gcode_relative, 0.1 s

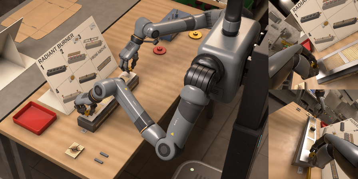R 516 -47 921, 1 0 -100, 35 94 0, 17, tips 17 29 123, 25 61 124, 6 64 125, -14 43 56. L 540 296 919, 1 -1 -100, -99 -10 -1, 18, tips 16 -26 124, 25 -61 125, 6 -60 124, -13 -42 56. Camera -265 1338 2277, 35 -64 -69, -88 -48 0

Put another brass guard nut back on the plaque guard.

T1 G91 G1 X-0.7 Y-0.5 Z-2.1 A0.0 B0.0 C0.0 S2.0
T2 G91 G1 X0.2 Y0.1 Z-2.3 A0.0 B0.0 C0.0 S3.3
